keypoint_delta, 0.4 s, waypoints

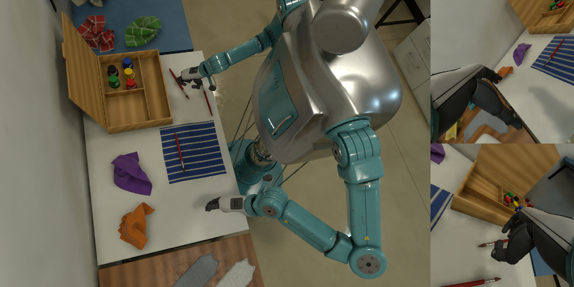R 29 1178 728, 0 100 0, -98 0 21, 11, tips 18 28 106, 18 65 108, 6 44 74. L 166 1032 178, 1 100 1, 100 -1 -2, 96, tips 15 12 123, 21 -106 124, 4 -106 125. Base. Camera 1275, 11 92 36, 99 -12 0

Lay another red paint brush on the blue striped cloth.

R475535533505500517497500485t500500500i500500500m500500500 L500500500 B500500500
